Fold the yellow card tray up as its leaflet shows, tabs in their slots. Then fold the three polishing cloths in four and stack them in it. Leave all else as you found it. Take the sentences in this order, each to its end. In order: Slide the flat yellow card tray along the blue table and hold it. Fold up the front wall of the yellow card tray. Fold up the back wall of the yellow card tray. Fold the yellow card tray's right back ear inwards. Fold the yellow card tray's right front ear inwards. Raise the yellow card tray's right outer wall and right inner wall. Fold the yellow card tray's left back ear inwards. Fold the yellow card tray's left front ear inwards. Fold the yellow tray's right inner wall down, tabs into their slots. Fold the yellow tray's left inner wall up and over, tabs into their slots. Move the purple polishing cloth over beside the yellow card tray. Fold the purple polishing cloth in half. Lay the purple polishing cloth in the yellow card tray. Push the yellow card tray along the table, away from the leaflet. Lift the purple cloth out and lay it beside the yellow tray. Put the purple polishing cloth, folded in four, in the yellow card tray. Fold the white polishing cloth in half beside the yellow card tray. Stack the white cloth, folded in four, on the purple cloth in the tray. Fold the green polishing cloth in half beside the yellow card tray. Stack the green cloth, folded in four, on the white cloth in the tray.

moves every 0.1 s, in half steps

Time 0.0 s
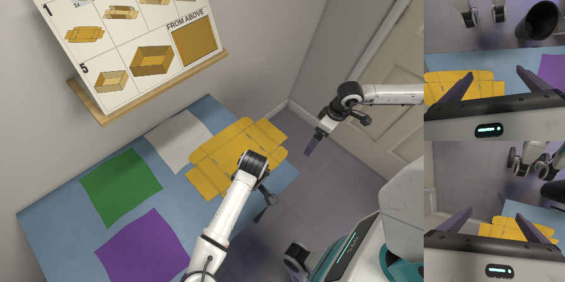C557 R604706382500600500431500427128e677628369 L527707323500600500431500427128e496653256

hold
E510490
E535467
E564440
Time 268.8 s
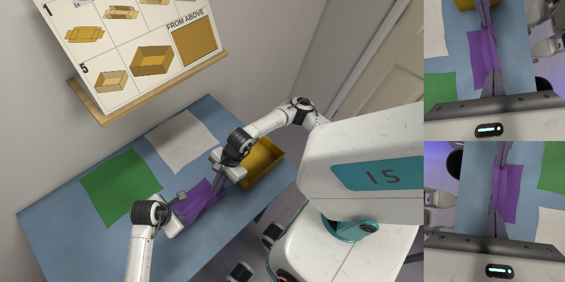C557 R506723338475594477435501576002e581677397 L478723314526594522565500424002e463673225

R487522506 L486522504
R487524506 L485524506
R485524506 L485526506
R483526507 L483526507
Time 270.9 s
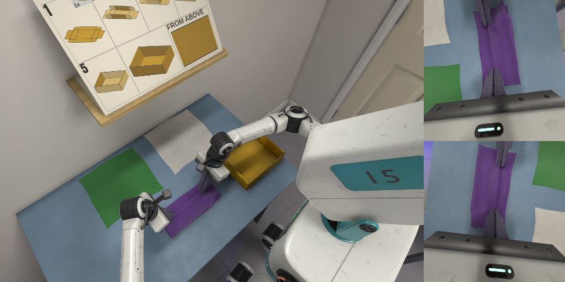C557 R494739347475594477435501576009e578684394 L465740322526594522565500424012e463680233

R495492504 L496492506
R496486502 L499488503
R498480501 L500480500
R500474500 L498472501500498500505
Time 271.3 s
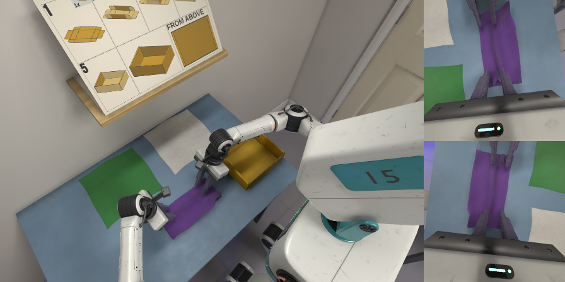C557 R493736347475594477435501576030e578683394 L465736322526594523565500424035e463679234

R501468502501510497500 L492466501500490500500
R501466502500520496503 L486462502502480499505
R500470500499524494500 L481464502502476499500
R500476500499524494500 L480470504502474499506
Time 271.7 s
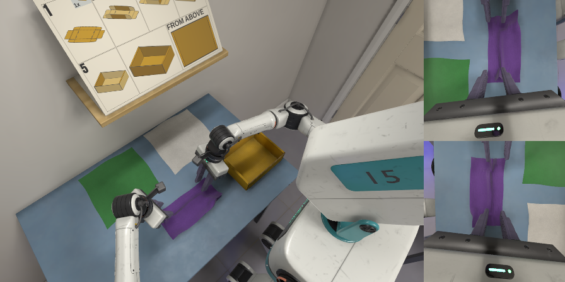C557 R493729347475595481447503585033e576679394 L462728323522594527576501435046e462676232

R500484500499524494500 L481480506503474501500
R502490499499526494500 L481488506503476501505
R504498498499526494500 L480494509502476499500
R504502498501524493500 L479498511504474498505
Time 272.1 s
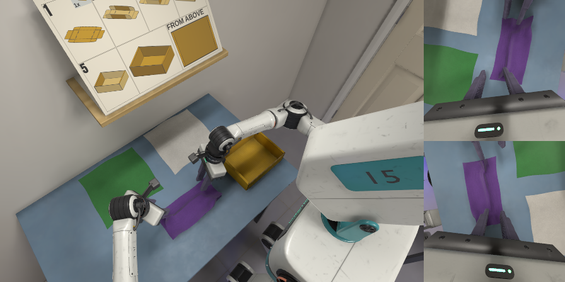C557 R494727347476596485465506593033e574677393 L457726325517593532587502451056e462675230

R502502499501524493500 L479498511504474500500
R502500499499524494503 L479498507503476501505
R504502498499524494500 L479500507502476499500
R504502498499524494500 L478500509502474499506
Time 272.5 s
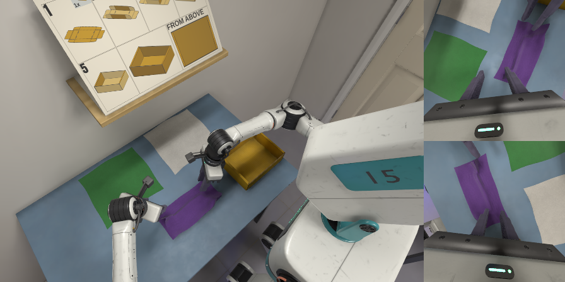C557 R494728347479597490483507598036e572676391 L453726327510592537595502468067e463675229

R503502497500526496500 L478500509503474501500e499492498
R504502498500526496500 L478498509503476501505
R504502498499524494500 L479498507503476501500
R502502499499524494500 L479500507503474501505
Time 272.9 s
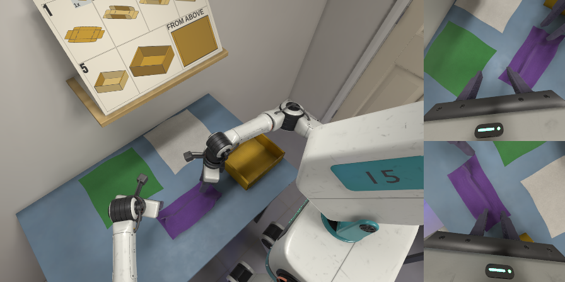C557 R495728346481598493503508600036e571675390 L448725328502592540599503487077e463674229

R504502498499524494500 L477500508504474500500
R504502498499524494500 L478498509504476498506
R503502497499524494500 L480498509502476499500
R504502498499524494500 L478498509503476501505
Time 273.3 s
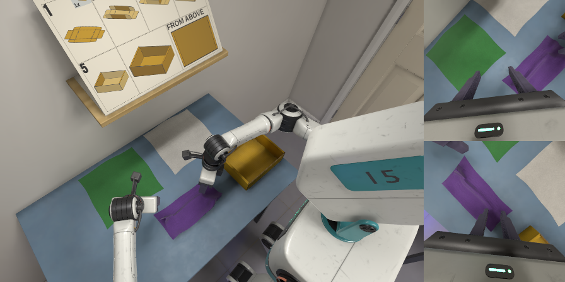C557 R495729346485599496522507597036e568675388 L443725330495591541600502507088e463674230

R504500498499524494500 L479500507503474501500
R503500497501524493503 L478500505503474501505
R503502497501526493500 L479500507503476501500
R506502498500526496500 L477500508502476499505
